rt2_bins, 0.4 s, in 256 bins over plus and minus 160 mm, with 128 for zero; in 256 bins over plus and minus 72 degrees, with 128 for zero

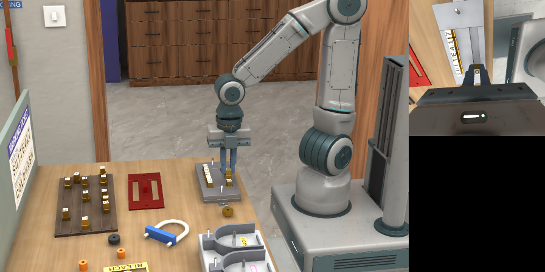R 315 -42 63, 0 0 -100, -100 2 0, 12. Base. Camera 578 1313 737, -13 -91 -39, -99 14 0

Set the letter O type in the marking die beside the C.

0 128 131 113 128 128 128 255 128 128 128
